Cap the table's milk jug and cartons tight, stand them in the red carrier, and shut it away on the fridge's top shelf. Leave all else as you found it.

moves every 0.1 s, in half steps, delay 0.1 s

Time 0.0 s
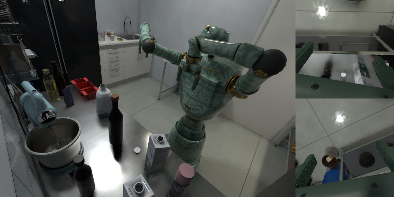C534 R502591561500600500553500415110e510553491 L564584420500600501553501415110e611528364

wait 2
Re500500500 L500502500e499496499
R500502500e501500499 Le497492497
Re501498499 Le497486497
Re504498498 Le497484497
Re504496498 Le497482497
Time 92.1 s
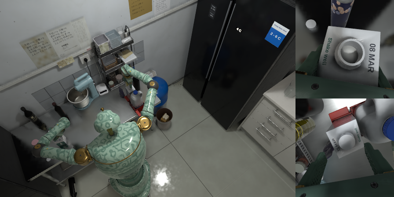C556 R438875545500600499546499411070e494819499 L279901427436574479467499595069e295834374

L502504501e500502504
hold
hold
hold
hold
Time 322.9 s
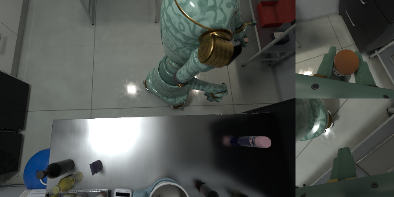C576 R614801322499600500586501449000e549717332 L669752406565566462450500413032e626688493

R498490500e498492502 L496486500e494494502
Le496498502
hold
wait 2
L498492502
R500492500e500494500 L498486502e496492504
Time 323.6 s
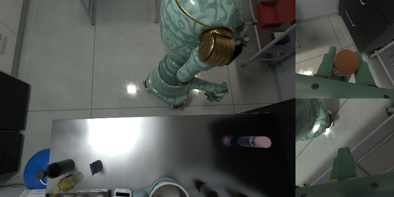C576 R614800322499600500586501449000e549716332 L669751406565566462450500414032e625687493

R500482500e500484500 L498476500e492486504
R500472500e498474500 L498466500e490476502
R500466500e498466500 L498460500e490468502
R500458500e498460500 L498452500e490460502
R500450500e496458502 L498446500e492456502
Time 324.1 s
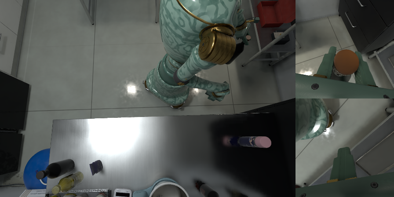C576 R614793323499600500586501449000e549710332 L669745406565566462450500414032e622681493

R498444500e494458504 L496442500e492454504
R498450500e496458504 L498444500e494454504
R498458500e498458502 L498452500e494456502
R500460498e500458500 L498456500e494458500
R500456498e498458500 L498452500e494456502
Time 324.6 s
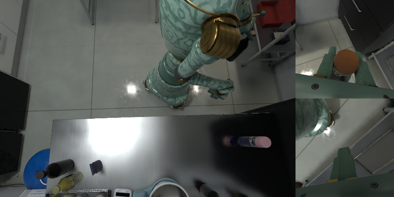C576 R614781323499600500586501449000e548699333 L669732406565566462450500414032e621670493

R498454500e498458500 L498448500e494456502
R498458500e498458500 L496452500e494458502
R498456500e498458500 L498452500e496456502
R500456500e500458500 L498452502e496456502
R500458500e500458500 L498452502e496456502
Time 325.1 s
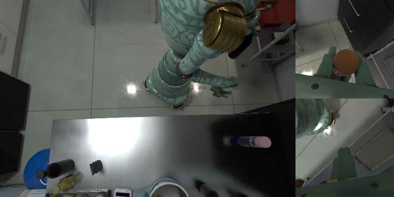C576 R614771323499600500586501449000e548690333 L669722406565566462450500414032e620661493

R500460500e500458500 L498456502e494458502
R498456500e498456500 L498452500e496456500
R498454500e498456502 L498448500e496454502
R498456500e498456500 L496450500e496456502
R498456500e500458500 L496452500e496458502
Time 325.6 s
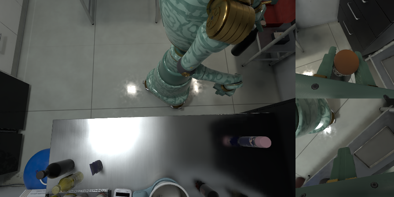C576 R614758323499600500586501449000e548677333 L669710406565566462450500413032e619648493

R500458500e500458500 L498454500e496458500
R500458500e500458500 L500452500e498456502
R498458500e500458500 L498454500e498458502
R498458500e498458500 L498452500e498458502
R498460500e500458500 L498456500e496460502
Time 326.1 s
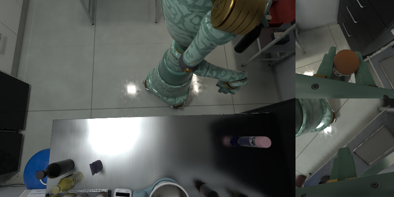C576 R614749323499600500586501449000e548668333 L669700406565566462450500414032e618639493

R498460498e500458500 L498456500e496458502
R500456498e500456500 L496452500e496456502
R500454500e500456500 L496450500e496456502
R498456500e500456500 L496452500e496458502
R498462500e500458498 L498458500e496460500
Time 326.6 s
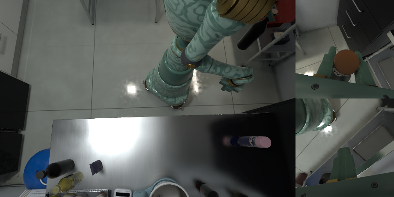C576 R614737323499600500586501449000e548654333 L669688406565566462450500413032e617626493

R498470500e504458496 L498464500e496462500
R500478500e502470496 L498474500e496476498
R500488500e500486498 L498482500e496490500
hold
hold
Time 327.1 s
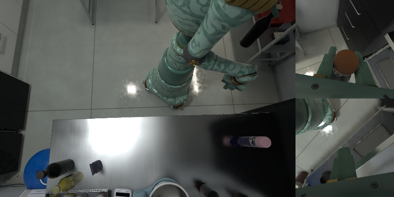C576 R614731322499600500586501449000e549648332 L669682406565566462450500414032e616621492

hold
hold
R498498500 B500500499
B500500497
B500500495
B500500492
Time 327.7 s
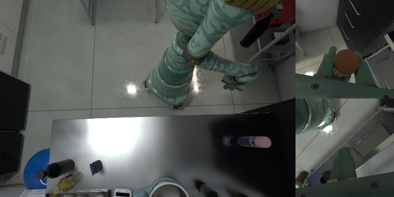C576 R613731322499600500586501449000e548648332 L669682405565566462449500414032e617621492

B501500490
B501500487
B501500486
B501500484
B501499483
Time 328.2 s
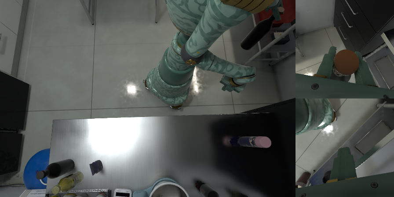C576 R611731320499600500584501445000e546648333 L670682401563566459446500416032e621621490

B501499482
B501500483
B501500483
B501500484
B501500485
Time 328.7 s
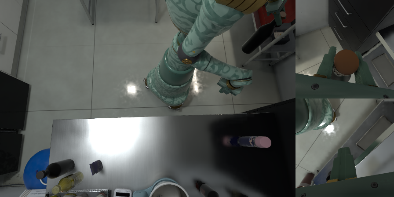C576 R607731317499600500580501440000e543648334 L671682393561566455441500420032e627621486

B501500487
B500499489
B500500491
B500500494
hold
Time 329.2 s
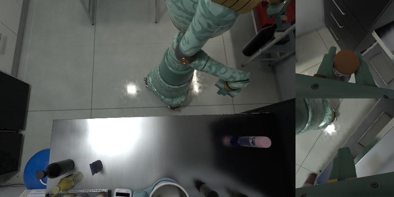C576 R604731315499600500577501437000e541648334 L671682389559566453437500422032e632621482

B500500499
B501500497
B501500494
B500500492
B500500490
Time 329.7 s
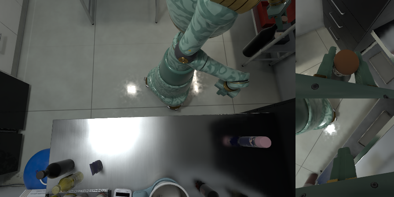C576 R603731314499600500576501435000e540648335 L671682387558566452436500423032e634621481

B501499487
B501499485
L498496500 B501500484
B501500484
B501500483
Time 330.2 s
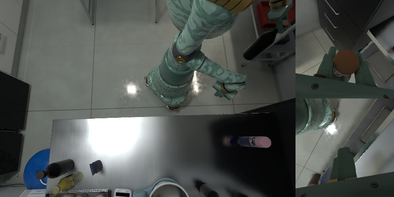C576 R599731312499600500573501431000e537648336 L671682381556566449432500427032e639621477

B501500483
B501500482
B501499484
B501499485
B501500487
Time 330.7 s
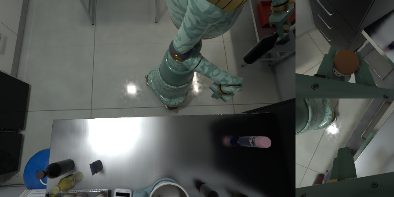C576 R595731309499600500569501427000e535648337 L671682374552566446428500431032e644621472

B501500489
B500500492
B500500495
hold
B500500498
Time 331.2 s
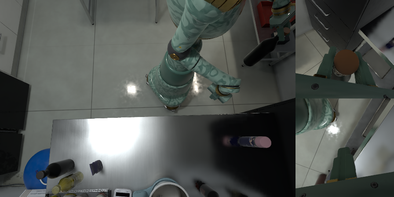C576 R593731308499600500567501425000e533648338 L670682371551566444426500433032e646621469

B500500497
B501500494
B501500492
B501500489
B501500487
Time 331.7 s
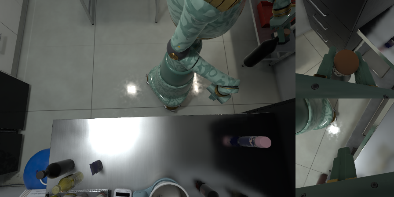C576 R592731308499600500565501424000e533648338 L670682369550566443425500434032e648621468

B501500485
B500499484
B501499483
B501500483
B501500483
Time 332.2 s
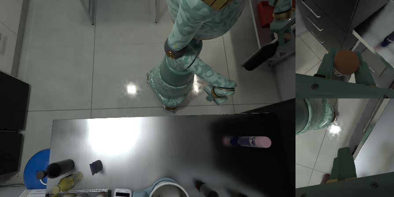C576 R587731306499600500560501420000e530648340 L669682362546566440421500439032e653621462

B501500483
B501500484
B501500485
B501499487
B501499490
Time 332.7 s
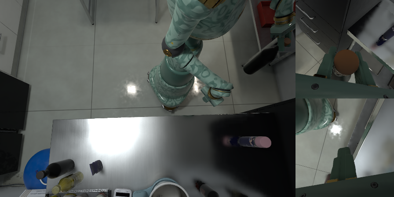C576 R583731304499600500556501417000e528648341 L668682356543566438418500443032e657621457

B500500492
B500500494
hold
B500500499
B500500497
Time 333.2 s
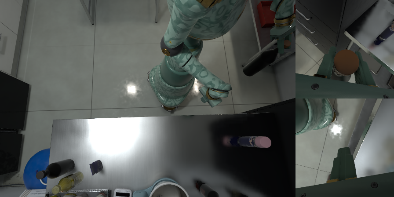C576 R581731304499600500554501416000e527648342 L667682354542566437416500445032e659621455

B500500494
B501500491
B501500489
B501500487
B501500485
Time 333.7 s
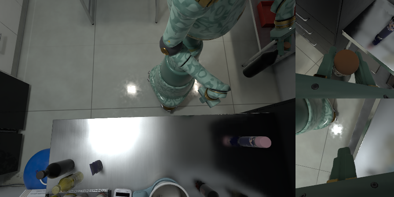C576 R578731303499600500551501414000e525648343 L666682350540566436415500448032e661621451

B501500484
B501500483
B501499483
B501499482
B501500483
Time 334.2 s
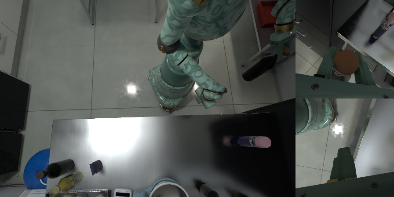C576 R573731302499600500546501411000e523648345 L664682344536566433412500453032e665621445

B501500484
B501500486
B501500488
B500500490
B500500492
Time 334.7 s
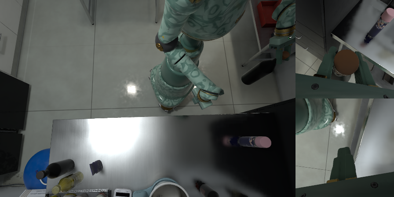C576 R570731301499600500542501409000e521648346 L662682339532566432410500457032e668621440

B500500495
hold
B500500498
B501500496
B501500494
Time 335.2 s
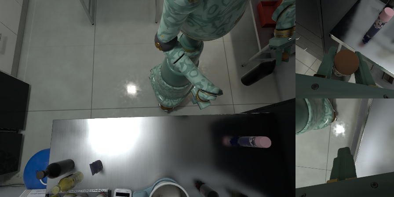C576 R568731301499600500541501409000e521648347 L661682338531566431409500459032e669621439

B501499492
B500499489
B500500486
B501500484
B501500484
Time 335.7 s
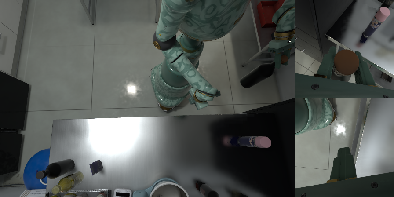C576 R565731301499600500537501407000e519648348 L659682333529566430407500462032e670621435

B501500483
B501500483
B501499483
B501499483
B501500484
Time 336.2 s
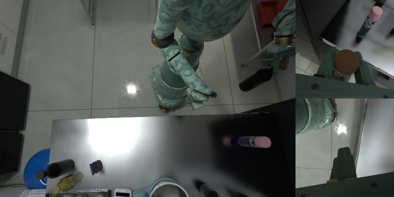C576 R560731301499600501531501405000e517648351 L656682327525566429405500468032e673621428

B501500486
B501500488
B501500490
B500500492
B500500495
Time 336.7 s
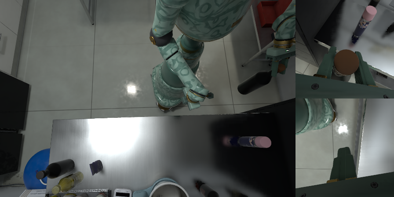C576 R557731300499600501527501404000e516648353 L654682323521566428404500472032e675621422

hold
B500500498
B500500496
B501500494
B501500491
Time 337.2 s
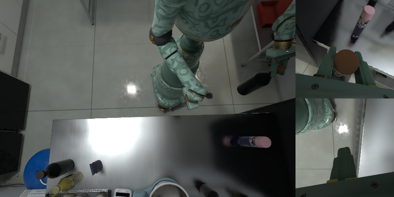C576 R555731301499600501526501403000e515648354 L653682321520566427404500474032e676621420

B501499488
B501499486
B501500485
B501500484
B501500483
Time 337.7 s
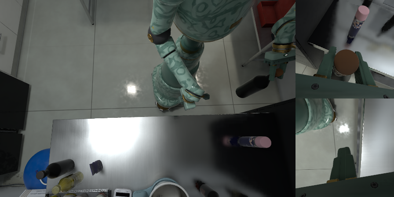C576 R551731301499600501521501402000e514648356 L650682316516566426402500479032e678621414

B501500482
B501500482
B501499483
B501499485
B500500486
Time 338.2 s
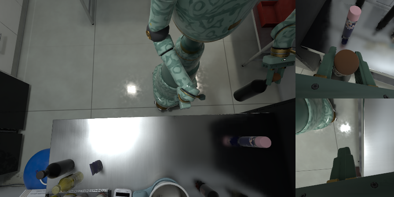C576 R546731301499600501515501401000e513648358 L646682311512566426401500484032e679621407

B500500488
B501500490
B501500494
B500500496
hold
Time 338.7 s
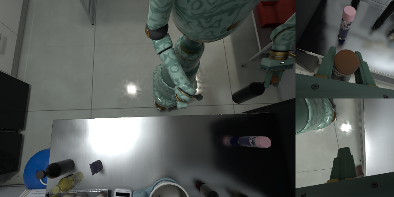C576 R543731302499600501512501401000e512648360 L643682308509566425401500488032e680621403

B500500498
B501500496
B501500493
B501500490
B500500488
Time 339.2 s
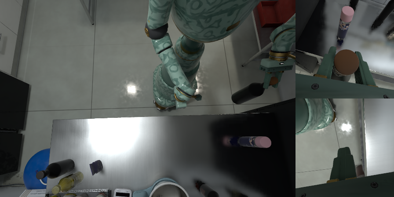C576 R542731302499600501510501401000e511648360 L642682307508566425401500489032e680621401

B500500486
B501500484
B501499483
B501499483
B501500483
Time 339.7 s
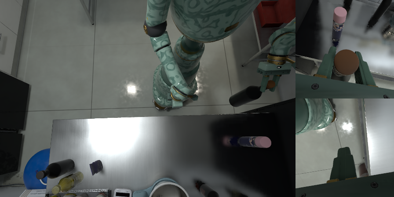C576 R537731303499600501504501400000e510648363 L637682302504566425400500495032e681621393

B501500483
B501500484
B501500485
B501500486
B501499488
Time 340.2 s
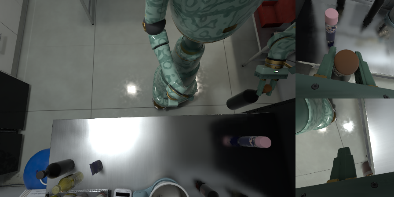C576 R533731304499600501498501400000e509648366 L632682298499566425400500501032e682621386

B501500491
B500500494
B500500496
L500494504
B500500498
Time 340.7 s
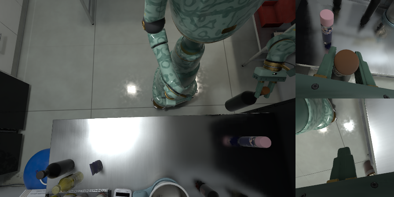C576 R531731305499600501496501400000e509648367 L630682296498566425400500503032e682621383

B500500496
B501500492
B501500489
B501500488
B501500486
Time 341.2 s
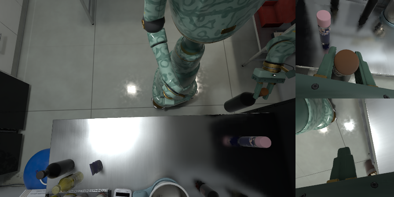C576 R529731306499600501493501400000e508648369 L628682294496566425400500506032e682621380

B501499484
B501499483
B501500483
B501500483
B501500483
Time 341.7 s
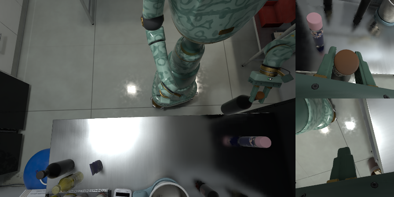C576 R524731307499600501487501401000e507648372 L622682290491566425401500512032e681621372

B501500484
B501500485
B500499487
B500499488
B501500491
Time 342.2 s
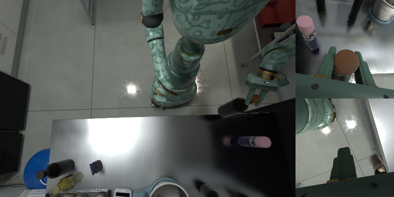C576 R521731309499600501483501402000e507648374 L618682287488566426401500517032e681621367

B501500494
B500500497
hold
B500500498
B500500496
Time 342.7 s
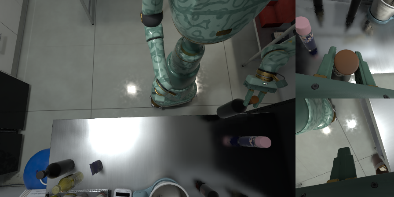C576 R519731310499600501481501402000e507648375 L616682286486566426402500518032e680621365

B500500494
B501500492
B501500490
B501500488
B501500486
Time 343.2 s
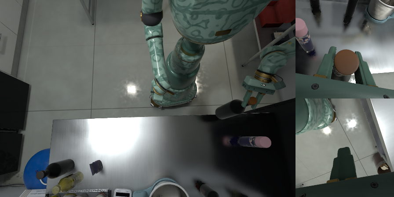C576 R517731311499600501478501403000e507648377 L613682284484566426402500521032e680621361

B501500484
B501500483
B501499481
B501499479
B501500478
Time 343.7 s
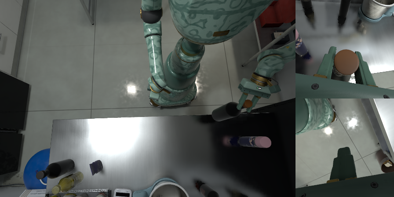C576 R513731314499600501472501404000e506648379 L608682281480566427404500527032e678621355

B501500477
B502500475
B502499474
B502499473
B501499472
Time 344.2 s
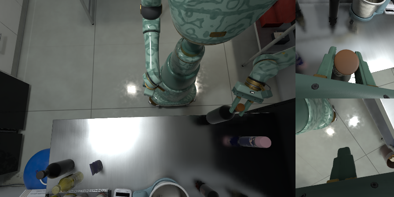C576 R506731318500600501463501407000e506648384 L597682277473566430407500536032e674621342

B502500472
B502500471
B502500471
B501499470
B502499470
